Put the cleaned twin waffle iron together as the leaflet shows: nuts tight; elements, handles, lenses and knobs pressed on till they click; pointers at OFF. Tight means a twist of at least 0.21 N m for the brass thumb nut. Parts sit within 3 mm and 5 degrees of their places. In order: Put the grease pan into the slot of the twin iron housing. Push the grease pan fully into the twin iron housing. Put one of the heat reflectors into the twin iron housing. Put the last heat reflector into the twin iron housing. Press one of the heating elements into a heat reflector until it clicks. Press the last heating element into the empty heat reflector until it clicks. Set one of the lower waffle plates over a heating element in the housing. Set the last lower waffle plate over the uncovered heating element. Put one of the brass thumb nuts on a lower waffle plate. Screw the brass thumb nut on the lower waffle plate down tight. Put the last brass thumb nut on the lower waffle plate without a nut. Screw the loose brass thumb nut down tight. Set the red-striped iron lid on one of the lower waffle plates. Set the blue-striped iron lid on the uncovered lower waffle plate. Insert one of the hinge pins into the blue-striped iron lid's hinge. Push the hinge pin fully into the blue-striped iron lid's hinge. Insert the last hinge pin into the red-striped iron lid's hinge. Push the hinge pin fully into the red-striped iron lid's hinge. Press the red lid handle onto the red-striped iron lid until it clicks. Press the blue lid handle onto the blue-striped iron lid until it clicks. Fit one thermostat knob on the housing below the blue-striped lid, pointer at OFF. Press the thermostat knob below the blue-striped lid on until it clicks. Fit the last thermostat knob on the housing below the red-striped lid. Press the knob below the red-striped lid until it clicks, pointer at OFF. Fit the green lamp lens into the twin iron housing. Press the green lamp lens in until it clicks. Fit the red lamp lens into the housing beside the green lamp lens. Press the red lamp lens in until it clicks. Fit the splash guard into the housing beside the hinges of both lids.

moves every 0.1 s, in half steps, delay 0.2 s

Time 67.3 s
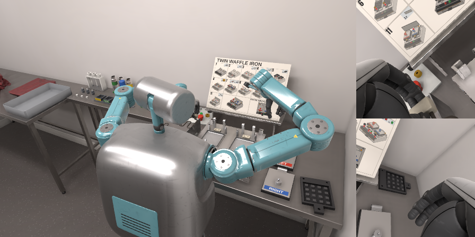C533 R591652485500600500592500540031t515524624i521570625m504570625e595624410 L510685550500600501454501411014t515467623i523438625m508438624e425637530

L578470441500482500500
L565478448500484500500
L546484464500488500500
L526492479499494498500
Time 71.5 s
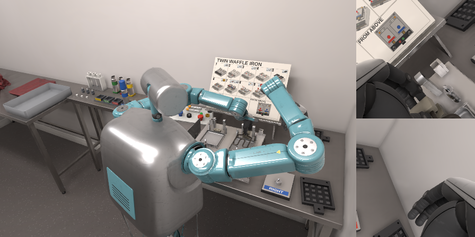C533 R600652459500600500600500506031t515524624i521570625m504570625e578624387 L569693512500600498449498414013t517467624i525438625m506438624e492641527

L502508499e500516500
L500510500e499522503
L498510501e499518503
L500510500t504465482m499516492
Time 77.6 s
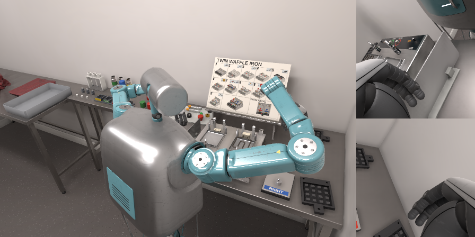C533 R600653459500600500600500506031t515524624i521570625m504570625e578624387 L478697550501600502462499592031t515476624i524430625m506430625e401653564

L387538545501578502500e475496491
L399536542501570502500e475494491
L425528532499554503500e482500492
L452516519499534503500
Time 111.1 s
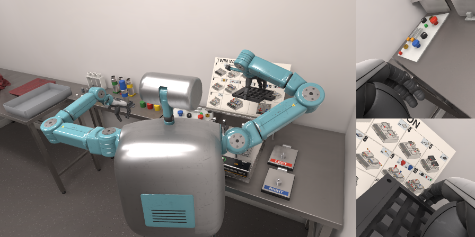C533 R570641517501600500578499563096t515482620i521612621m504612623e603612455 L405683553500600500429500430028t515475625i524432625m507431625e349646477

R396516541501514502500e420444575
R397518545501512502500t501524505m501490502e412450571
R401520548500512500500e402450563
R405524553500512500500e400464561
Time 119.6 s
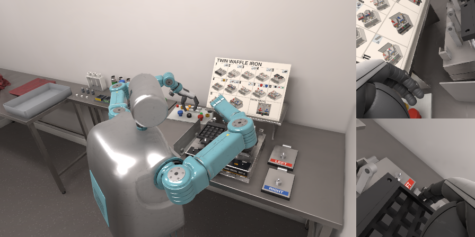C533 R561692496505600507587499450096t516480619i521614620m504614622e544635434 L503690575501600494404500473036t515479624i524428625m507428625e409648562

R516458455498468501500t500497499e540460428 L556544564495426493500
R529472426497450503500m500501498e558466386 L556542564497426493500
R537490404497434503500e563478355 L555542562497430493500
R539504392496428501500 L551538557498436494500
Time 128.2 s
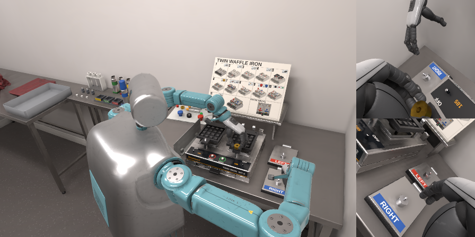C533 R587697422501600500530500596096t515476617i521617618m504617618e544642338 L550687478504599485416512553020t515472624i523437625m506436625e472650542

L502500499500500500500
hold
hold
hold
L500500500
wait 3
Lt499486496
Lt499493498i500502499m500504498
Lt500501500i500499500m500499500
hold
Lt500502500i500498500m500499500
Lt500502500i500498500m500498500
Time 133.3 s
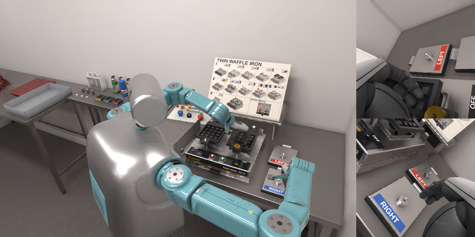C533 R587697422501600500530500596096t515476617i521617618m504617618e544642338 L556688485500600500407500462048t513490625i524427625m506427625e483640529

L520500470499482498500t504489500
L503500460499482498500t508492500e522494459
L485502463500482500500t509498501e514492471
L468504474500480500500t508505502e506494487
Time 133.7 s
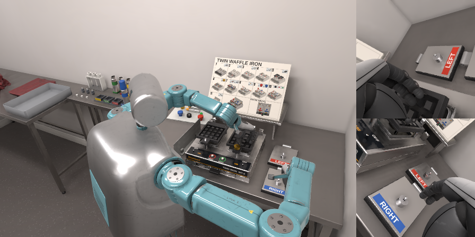C533 R587697422501600500530500596096t515476617i521617618m504617618e544642338 L561688481500600500414500449030t510472623i524427625m506427625e487639521

L458504493500480500500t505508502
L458504513500482500500t501511502
L467502530500482500500t497510501
L483502543501480502500t492508501
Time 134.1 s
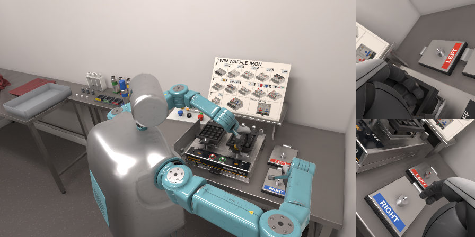C533 R587697421500600500530500596096t515476617i521617618m504617618e544642338 L554688478501600500421500438034t524476624i524427625m506427625e488638520

L503502546501480502500t491502500
L522502539500482500500t491495499
L532502522500482500500t495491499
L537500500500480500500t500489499
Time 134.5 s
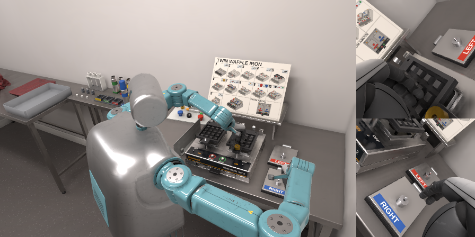C533 R586697422501600500530500596096t515476617i521617618m504617618e544642338 L553688486500600500431500428048t512490625i524427625m506427625e487639523

L529500480500480500500t505490500
L516502464500482500500t508494500
L495504459497482499500t509499501
L475504465497482499500t508505501
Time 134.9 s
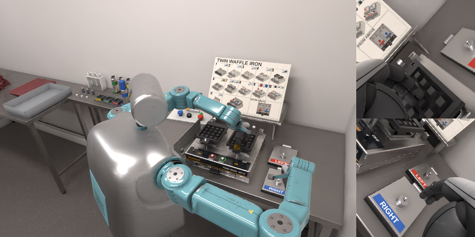C533 R587697422501600500530500596096t515476617i521617618m504617618e544642338 L559688485500600501442500419030t510472623i524427625m506427625e491639514

L473504476500486500500t504509502
Lt499511502e502496493
Lt497510501
Lt496507501
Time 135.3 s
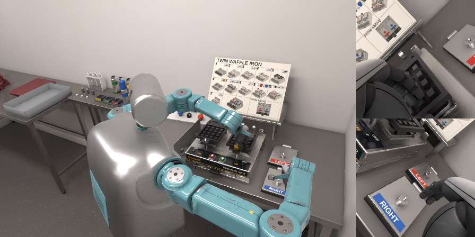C533 R587697422501600500530500596096t515476617i521617618m504617618e544642338 L555688479500600500450500413034t520476624i524427625m506427625e492639511

Lt495505500
L490500502
L478500504t496501500
L472500511t497499500
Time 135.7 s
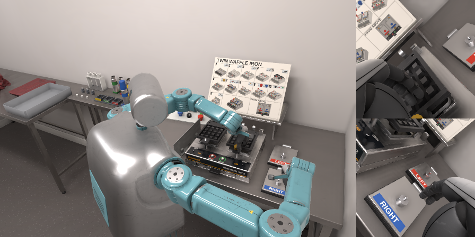C533 R587697422501600500530500596096t515476617i521617618m504617618e544642338 L554688479500600500450500413042t516484625i524427625m506427625e491639511

L477500522t497497500
L488500530t499496500
L501500534t500495499
L505500528t501495499e490492519
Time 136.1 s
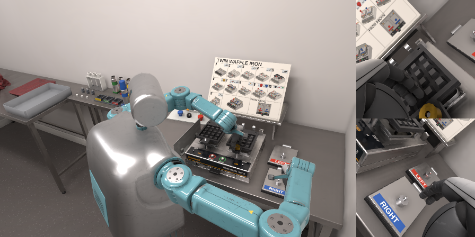C533 R587697422501600500530500596096t515476617i521617618m504617618e544642338 L550688484500600500450500414042t513484625i524427625m506427625e489639517

L499498520t502495499e493486514
L490498497t502497500e495480504
L486498469t502499500e505482485
L494500453t501501501e513494469
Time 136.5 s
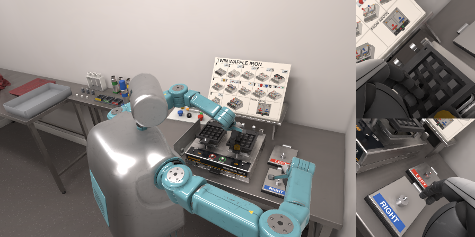C533 R587697422500600500530500596096t515476617i521617618m504617618e544642338 L549688487500600500450500413037t514479624i524427625m506427625e488637520

L511500451t501501500m501501500e519500456
L516500464t500495500i500505500m501506500
L509500484t500488500i500511500m500512500
Lt500488500i500511500m500511500
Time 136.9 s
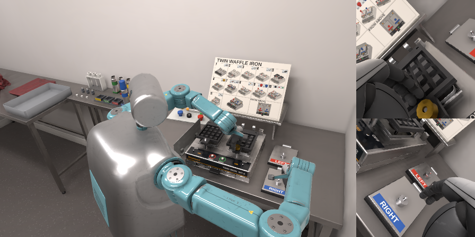C533 R587697422501600500530500596096t515476617i521617618m504617618e544642338 L550688478500600500450500414036t515479624i524428625m507429625e491636512

Lt500496500i500504500m500506500
L500502500m500502499
Lt502476491i498510496m499512494
Lt505458480i497520492m499520489
L500500500500510500500t507451471i496525489m498525486
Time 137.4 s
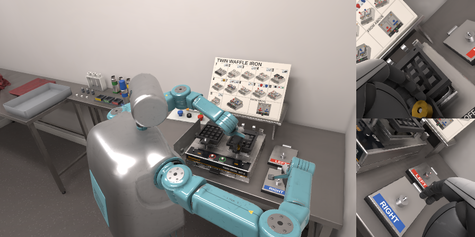C533 R587697422501600500530500596096t515476617i521617618m504617618e544642338 L550688478500600500450500413023t515473625i524435625m507436626e491636512

L502500499500524500500t508451470i496525489m498526486
L502500499500534500500i497526489
L502498499500538500500t507453472
L502500499500538500500t506454474m499523488
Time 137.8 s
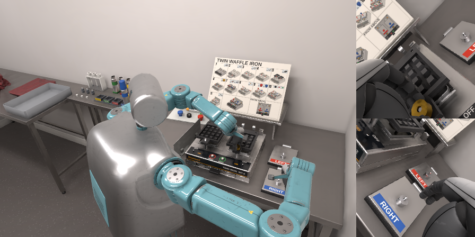C533 R587697422501600500530500596096t515476617i521617618m504617618e544642338 L550688478500600500440500420018t515470624i517435625m506437625e490636516

L502500499500538500500t503458477i502525490m499521489
L504500499498538501500t502461481i502523492m499519491e484496530
L503500497498538501500t501464483i500520493m497518491
L502500495500538500500t502467486i497514495m495517492
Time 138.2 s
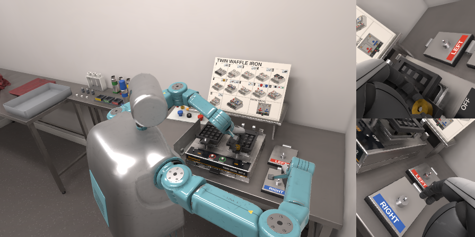C533 R587697422501600500530500596096t515476617i521617618m504617618e544642338 L550688478500600501420500439019t517470624i523436625m510437625e486635523

L501500497500538500500t504472489i497512496m499514494
L502500499497538499500t504475491i499512496m501512495
L502500499498538501500i499512496
L501500497500538500500t504474490e484502524
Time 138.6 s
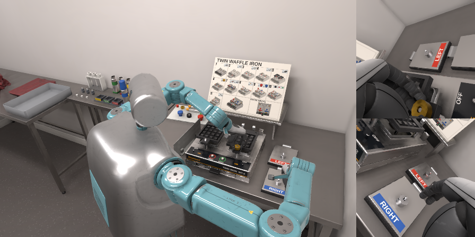C533 R587697422501600500530500596096t515476617i521617618m504617618e544642338 L550688478500600500407500464018t513470624i523436625m505438625e483636529

L501500497500538500500t504472489i498512496m499513494
L501500497500538500500t504470488i498513495m499514493
L501500497500538500500t505467487i498515495m499515493
L501500497498538501500t505466485i498516494m499516492
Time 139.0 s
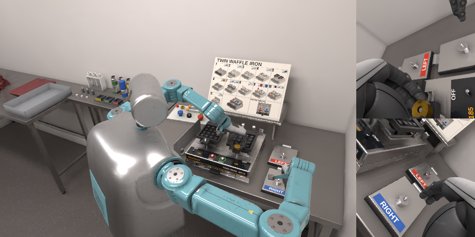C533 R587697422501600500530500596096t515476617i521617618m504617618e544643338 L550688478500600500400500492019t513471624i524436625m506438625e479637534

L501498497498538501500t506465484
L501498497500536500500e488504513
L501500497500536500500t506465485
L501498497500538500500
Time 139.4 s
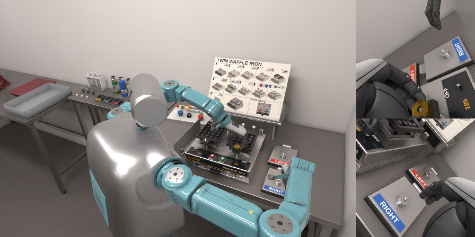C533 R587697422501600500530500596096t515476617i521617618m504617618e544642338 L550688478500600500402500520018t513471624i524437625m505438625e477639537

L501498497498538501500
L501500497498538501500
L499500496500538500500t505466485m500514493
L499498496500538500500
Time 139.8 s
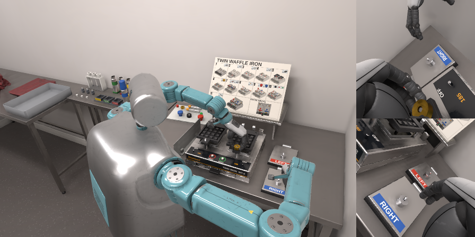C533 R587697422501600500530500596096t515476617i521617618m504617618e544642338 L550688478500600500411500546018t514471624i524437625m505439625e476642538

L499498496500538500500t505467486m501514494
L499500496500538500500
L499500496501538502500
L499500496499538503500
